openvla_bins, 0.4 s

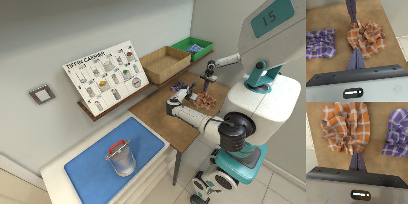R 489 -113 1318, 5 73 68, -66 -49 57, 2. L 359 -25 1230, 50 23 84, 71 45 -54, 2. Base. Camera 900, -5 -73 -69

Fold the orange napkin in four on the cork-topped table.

117 103 89 128 120 121 5 107 112 82 130 127 127 6 128 128 128
